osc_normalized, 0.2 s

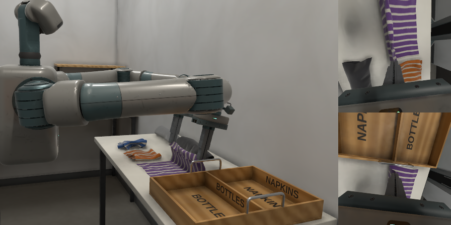R 625 -127 100, -22 0 -97, -97 0 22, 2. L 624 135 99, -22 0 -98, -98 0 22, 2. Base. Camera 49 -1138 445, 39 91 -16, 92 -39 4

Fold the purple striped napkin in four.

[-0.111, 0.000, -0.032, 0.000, 0.000, 0.000, 1.00, -0.112, -0.003, -0.035, 0.000, 0.000, 0.000, 1.00, 0.000, 0.000, 0.000]
